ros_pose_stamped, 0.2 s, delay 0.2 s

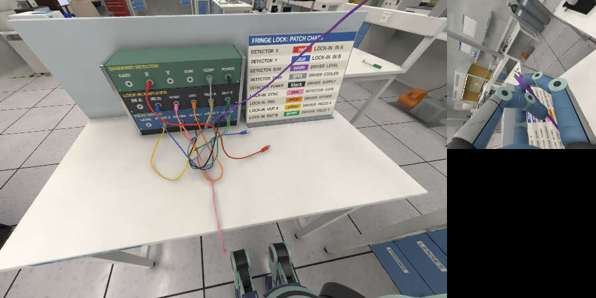R 351 -110 1330, 20 -96 -22, -5 21 -98, 19, tips 0 28 102, 11 5 145, -12 5 145. Base. Head -9 49. Camera 96 198 1276, 65 -10 -75, -15 -99 0
pose: {position: {x: 0.3510, y: -0.1095, z: 1.3298}, orientation: {x: -0.082, y: 0.776, z: -0.622, w: 0.063}}
gripper: {position: 0.0192}
thumb: {thumb_x: 0.0000, thumb_y: 0.0281, thumb_z: 0.1016}
index: {index_x: 0.0106, index_y: 0.0050, index_z: 0.1446}
middle: {middle_x: -0.0120, middle_y: 0.0050, middle_z: 0.1450}
base: {forward: 0.0000, left: 0.0000, turn_left: 0.000}
head: {pan: -0.150, tilt: 0.851}

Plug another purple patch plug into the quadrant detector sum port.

pose: {position: {x: 0.3510, y: -0.1097, z: 1.3298}, orientation: {x: -0.082, y: 0.776, z: -0.622, w: 0.063}}
gripper: {position: 0.0038}
thumb: {thumb_x: 0.0000, thumb_y: 0.0281, thumb_z: 0.1015}
index: {index_x: -0.0032, index_y: 0.0040, index_z: 0.1380}
middle: {middle_x: 0.0020, middle_y: 0.0033, middle_z: 0.1379}
base: {forward: 0.0000, left: 0.0001, turn_left: 0.000}
head: {pan: -0.153, tilt: 0.851}
